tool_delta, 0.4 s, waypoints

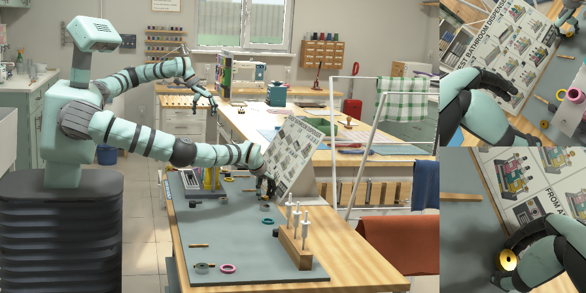R 189 603 1741, 0 100 0, 77 0 63, 32, tips 13 17 105, 20 61 105, 5 61 106. L -49 357 2016, 0 100 0, -98 0 18, 61, tips 13 -3 105, 20 -76 106, 6 -76 105. Base. Camera 631, 1 24 97, 100 -5 0

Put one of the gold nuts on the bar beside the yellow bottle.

R500500500500499500486t500506500i500492500m500491500 L500500500500500501501t500500500i500499500m500500500 B500501500
